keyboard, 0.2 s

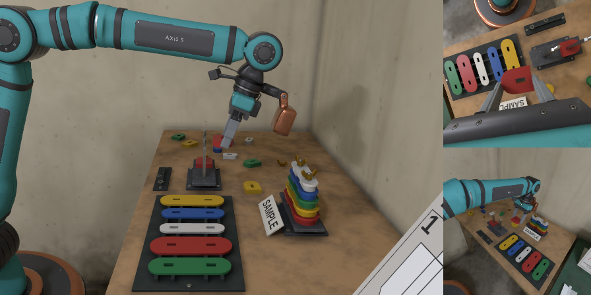R 20 287 891, -33 94 1, 3 0 100, 60. Camera 465, 1 33 94, 100 -3 0

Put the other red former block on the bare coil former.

> a19 r1 w41 q2 x11
